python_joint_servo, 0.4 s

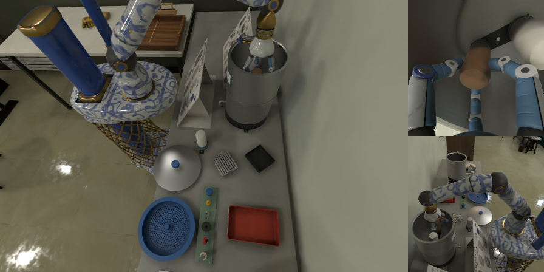R joints -14 37 -11 77 -3 68 -24, 596 28 1046, 0 -16 -99, 86 51 -8, 44, tips 0 -31 147, 25 14 144, -26 14 146. Torso joints 579. Camera 478 -576 1593, -11 48 -87, 99 10 -7
arm.servo_j([-0.248, 0.637, -0.191, 1.348, -0.050, 1.179, -0.426])
arm.gripper.move(0.044)
arm.move_thumb(0.000, -0.031, 0.147)
arm.move_index(0.025, 0.014, 0.144)
arm.move_middle(-0.026, 0.014, 0.146)
torso.move(0.579)

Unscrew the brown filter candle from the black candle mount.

arm.servo_j([-0.131, 0.635, 0.001, 1.342, -0.182, 1.198, -1.205])
arm.gripper.move(0.030)
arm.move_thumb(0.000, -0.019, 0.142)
arm.move_index(0.017, 0.005, 0.142)
arm.move_middle(-0.010, 0.008, 0.140)
